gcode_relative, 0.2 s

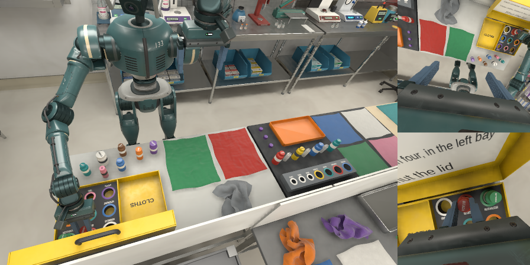R 685 -330 110, 42 0 -91, -1 -100 0, 26. L 480 115 620, 0 0 -100, 0 -100 0, 110. Base. Camera 962 -88 961, -57 28 -77, 30 95 13

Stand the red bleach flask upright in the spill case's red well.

T1 G91 G1 X0.2 Y-0.3 Z-5.5 A0.0 B0.0 C0.0 S21.4
